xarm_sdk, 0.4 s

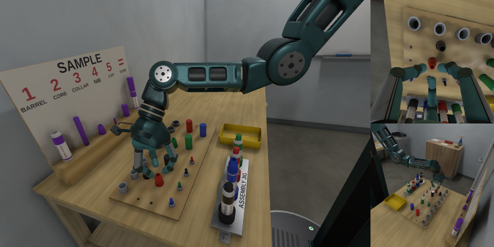R 513 222 62, 0 0 -100, -32 -95 0, 27, tips 0 -22 152, 19 11 153, -19 11 153. Base. Camera 289 520 406, 35 -79 -50, -93 -36 -6
arm.set_servo_cartesian([513.2, 222.1, 62.3, 179.8, -0.1, -18.6])
arm.set_gripper_position(157)
arm.move_thumb(0.0, -22.0, 152.4)
arm.move_index(18.8, 10.8, 152.5)
arm.move_middle(-19.2, 11.1, 152.5)
base.move(0.0, 0.0, 0.0)

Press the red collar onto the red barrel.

arm.set_servo_cartesian([513.4, 222.1, 36.6, 179.8, -0.1, -18.6])
arm.set_gripper_position(160)
arm.move_thumb(0.0, -22.1, 152.5)
arm.move_index(18.9, 11.4, 152.6)
arm.move_middle(-19.8, 10.8, 152.6)
base.move(0.1, 0.0, 0.0)
